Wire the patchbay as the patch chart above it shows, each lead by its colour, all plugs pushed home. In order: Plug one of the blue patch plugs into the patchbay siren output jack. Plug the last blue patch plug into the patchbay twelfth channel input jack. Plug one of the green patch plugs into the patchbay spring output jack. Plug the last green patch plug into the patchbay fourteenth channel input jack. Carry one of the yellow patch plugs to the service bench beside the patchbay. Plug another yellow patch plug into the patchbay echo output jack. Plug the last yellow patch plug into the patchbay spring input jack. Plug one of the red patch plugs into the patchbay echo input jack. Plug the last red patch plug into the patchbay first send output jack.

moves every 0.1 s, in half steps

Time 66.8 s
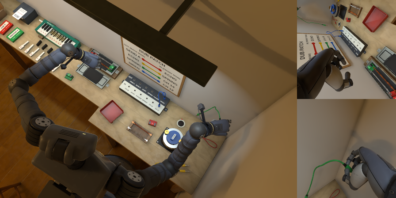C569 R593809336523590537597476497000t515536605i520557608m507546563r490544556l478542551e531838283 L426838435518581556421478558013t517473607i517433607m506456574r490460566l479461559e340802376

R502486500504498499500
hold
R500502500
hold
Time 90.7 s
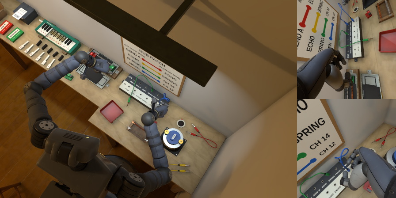C569 R520865382479566572596529501012t517527606i517566608m507543574r490540566l479540559e525857276 L435859427492598516401491506013t517473607i517433607m506456574r490460566l479461559e350820380

R520486463492502517500 L517514489481468504500
R520488463495502515500 L518512489481468502500
R520490463495502515500e519494475 L517512489481468502500
R520494463495502515500e520492473 L515514489481466504500
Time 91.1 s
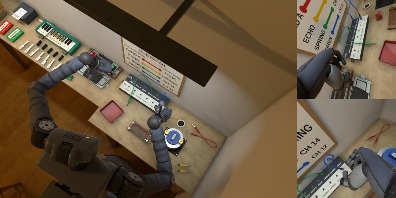C569 R523863375473567570592539498012t517527606i517566608m507543574r490540566l479540559e528856271 L438862424488599501402489487013t517473607i517433607m506456574r490460566l479461559e354822381

R519496465497502516500 L515514489483466505500
R517496465497502516500 L517514489483466503500
R519496465497502516500 L517514489483466503500
R517498467497504516500 L515514489485466505500
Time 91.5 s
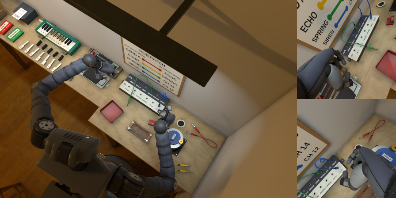C569 R528862366466564568586551495012t517527606i517566608m507543574r490540566l479540559e531856264 L442865421487598483409482462013t517473607i517433607m506456574r490460566l479461559e357824382

R517500469497504514500 L515514489485466505500
R515500468499504514500 L515514489485466505500
R512498470500504512500 L515514489485466505500
R512498470498506512500 L515514487485464503500
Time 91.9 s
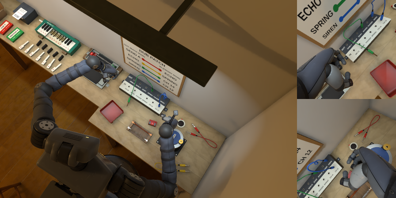C569 R531862359462562569581559492012t517527606i517566608m507543574r490540566l479540559e531855258 L445868418490595469423473443013t517473607i517433607m506456574r490460566l479461559e361826382

R512500472498506512500 L515516489487464505500
R509500473500506512500 L515516487487464505500
R509500473500506512500 L515514489487464505500
R510500471498508512500e505496475 L513514488489464504500
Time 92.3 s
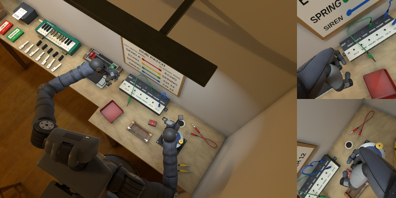C569 R533861354460559570574566488012t517527606i517566608m507543574r490540566l479540559e531855253 L449871415497591458442464427013t517473607i517433607m506456574r490460566l479461559e364828381

R510500471498508512500 L513514486489464504500
R510500471500508512500 L513514486489464506500e512506500
R510502471500508512500 L515514487489464506500
R510502469497508514500 L515514487491464504500
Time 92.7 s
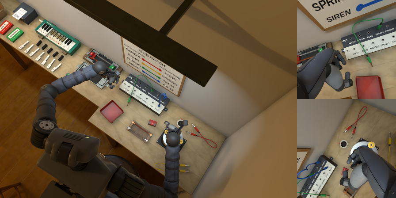C569 R535862347459556572567572482012t517527606i517566608m507543574r490540566l479540559e531855247 L452874412506587451464456418013t517473607i517433607m506456574r490460566l479461559e367830381

R510502469497508514500 L513516484491464504500
R511502467499508514500 L513514486493462505500
R509504465499508516500 L513514484493462505500
R510504463499510516500 L513514484493464505500
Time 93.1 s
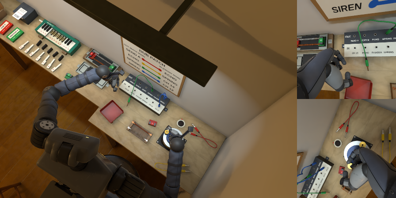C569 R537862340458552574557579478012t517527606i517566608m507543574r490540566l479540559e530855241 L455877409517584449489450414013t517473607i517433607m506456574r490460566l479461559e370834380

R510506463499510516500 L513516484493464505500
R510506463497508516500 L515516485493462505500
R508506463497508514500 L513514484495462503500
R506508460499508514500 L513514484495462503500
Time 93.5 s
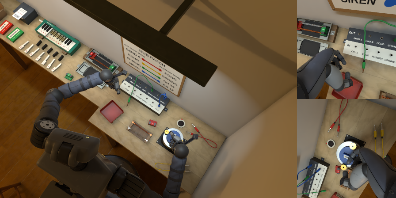C569 R539863332457548576546584473012t517527606i517566608m507543574r490540566l479540559e527855235 L459881406529583452515447417013t517473607i517433607m506456574r490460566l479461559e373837378

R502510460499506514500 L514514482495462503500
R502510460497506514500 L514514480497462504500
R500510459498506512500 L514514482497462504500
R498510461498506512500 L516516483497462504500
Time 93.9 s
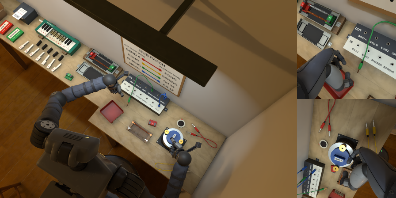C569 R539865325456545578538588470012t517527606i517566608m507543574r490540566l479540559e523855227 L462883402538582458536445424013t517473607i517433607m506456574r490460566l479461559e377841375

R496508460498506512500 L513516484498462502500e518514489
R495508456498506510500 L513518484500466502500
R493508452498506510500 L511524486500470502500
R491508453498504510500 L506530489500478502500
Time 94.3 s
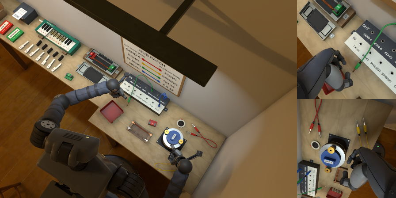C569 R538867314456542579528590467012t517527606i517566608m507543574r490540566l479540559e517854220 L465888399547583469556445438013t517473607i517433607m506456574r490460566l479461559e381845372

R492506458498504510500 L503530495500488500500
R494504470 L502520498
hold
L500502500
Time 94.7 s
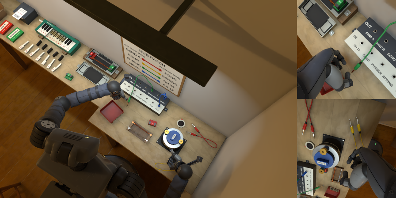C569 R537867309456542580525591466012t517527606i517566608m507543574r490540566l479540559e512853215 L466892399548583471558445440013t517473607i517433607m506456574r490460566l479461559e381847371

hold
hold
L506510501
L516524503
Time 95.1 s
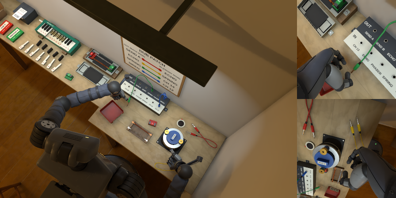C569 R537867309456542580525591466012t517527606i517566608m507543574r490540566l479540559e512853215 L467893399548583471558445440013t517473607i517433607m506456574r490460566l479461559e382847370

L524536505498500502500
L528542504
L526538503
L520530502
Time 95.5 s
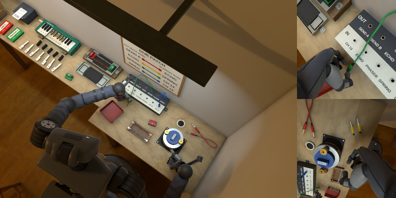C569 R537868309456542580525591466012t517527606i517566608m507543574r490540566l479540559e512853215 L472902400548583470558445440013t517473607i517433607m506456574r490460566l479461559e388849369

L514522503
L508516502
L508512502
L506510501
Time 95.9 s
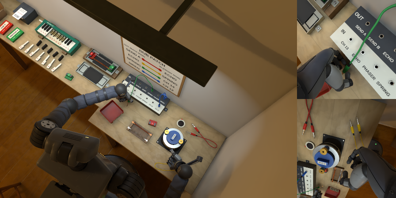C569 R537867309456542580525591466012t517527606i517566608m507543574r490540566l479540559e512853215 L474905400548583470558445440013t517473607i517433607m506456574r490460566l479461559e391849368

L504506501
hold
hold
Lt501498500i500501500
Lt501495500i501505500
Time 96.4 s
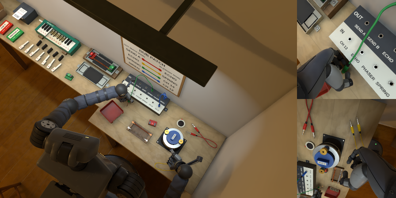C569 R537867309456542580525591466012t517527606i517566608m507543574r490540566l479540559e512853215 L474906400548583470558445440012t517472607i517434608m506456574r490460566l479461559e392849368

hold
Li500505500
Li500505500
Lt499499500i500505500
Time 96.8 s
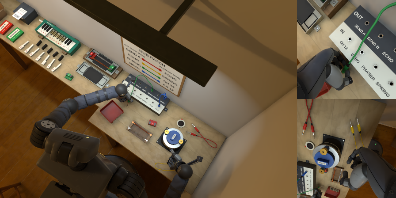C569 R537867309456542580525591466012t517527606i517566608m507543574r490540566l479540559e512853215 L474906400548583470558445440004t518468607i518440608m506456574r490460566l479461559e392849368

Lt500498500i501505500
Li500501500
Lt501494497i501506497m500500499r500500499l500499499
Lt501488493i502511493m500500497r500500497l501500498
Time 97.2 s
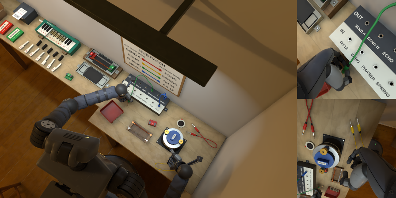C569 R537867309456542580525591466012t517527606i517566608m507543574r490540566l479540559e512853215 L474906400548583470558445440002t518466606i518443608m506456573r490460565l479461559e392849368

Lt502485491i503514491l501500497
Lt501487492m500500497r500500497l501500497
Lt501486492i503515491m500500497r500500497
Lt501486493m500500497r500500497l500500498
